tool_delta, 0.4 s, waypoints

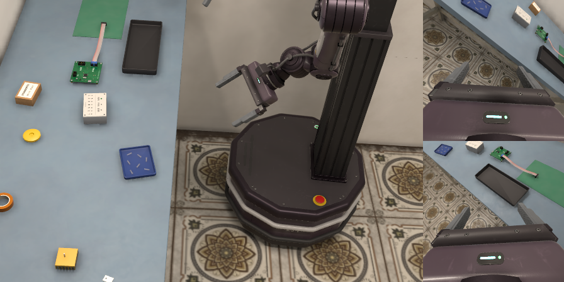R 11 1054 1610, -51 66 -56, -72 4 70, 110. L 119 1115 1202, -76 64 -9, -38 -33 86, 110. Camera 1187, 5 72 69, 100 -7 0

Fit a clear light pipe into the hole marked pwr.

R500500500500500500500 L607464604518507507500
